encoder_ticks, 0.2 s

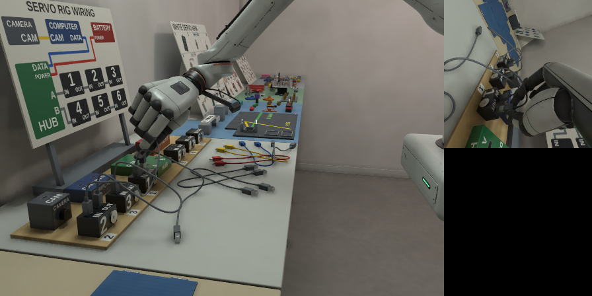R joints 18 47 88 -83 -72 34, 764 -4 91, 57 21 -80, 1 97 26, 0, tips 29 58 175, 32 89 178, 8 53 98, -14 52 85, -30 52 79. Torso joints 584. Base. Camera 396 795 344, 21 -94 -28, -98 -22 1
2256,2579,3048,1100,1229,2431,0,29,58,175,32,89,178,8,53,98,-14,52,85,-30,52,79,584,0,0,2048

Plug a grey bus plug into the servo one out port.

2250,2579,3042,1079,1244,2442,0,31,72,170,30,75,174,8,53,98,-14,51,86,-29,52,79,584,0,0,2048
